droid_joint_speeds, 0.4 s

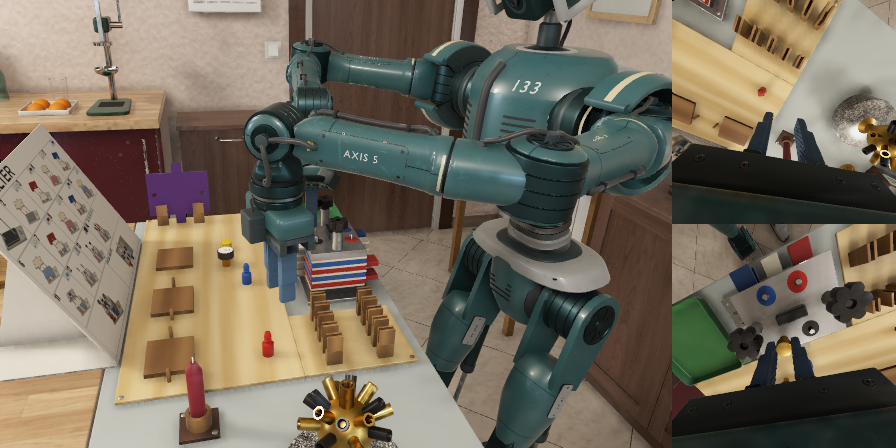R joints 97 35 -98 108 94 -85 93, 425 -115 117, 0 0 -100, 36 93 0, 20. L joints 91 22 -85 64 89 -96 -134, 578 142 148, -1 0 -100, -7 100 0, 31. Torso joints 463. Base. Camera 785 733 522, -40 -82 -41, -90 43 2

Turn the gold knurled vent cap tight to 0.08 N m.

[0.00, 0.00, 0.00, 0.00, 0.00, 0.00, 0.01, 0.68, -0.17, -0.15, -0.04, -0.09, -0.10, 0.16, 0.05, 0.72, 0.000, 0.000, 0.000, 0.000]
